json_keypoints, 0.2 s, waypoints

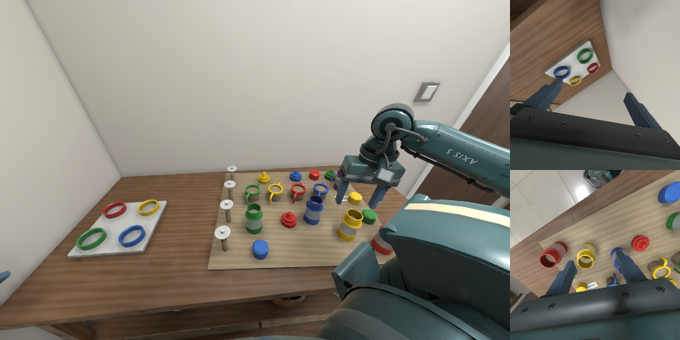R 218 -451 1019, 0 1 -100, 71 70 1, 72. L 509 261 1051, 73 -24 -64, 67 40 62, 110. Base. Head -35 34. Camera 102 -51 1333, 68 -47 -56, -57 -82 0
{"right": {"points": [217.2, -452.2, 1138.6, 184.9, -483.8, 1018.3, 250.3, -419.1, 1018.9]}, "left": {"points": [421.1, 289.2, 1127.6, 552.6, 287.0, 1091.1, 465.1, 234.8, 1010.4]}, "base": [0.0, 0.0, 0.000], "head": [-0.607, 0.592]}

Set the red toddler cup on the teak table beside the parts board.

{"right": {"points": [186.0, -493.6, 1126.6, 150.6, -523.4, 1006.6, 220.9, -464.0, 1006.5]}, "left": {"points": [443.7, 262.3, 1135.1, 578.0, 250.1, 1114.5, 497.1, 209.9, 1021.1]}, "base": [-0.4, -0.2, 0.000], "head": [-0.591, 0.596]}
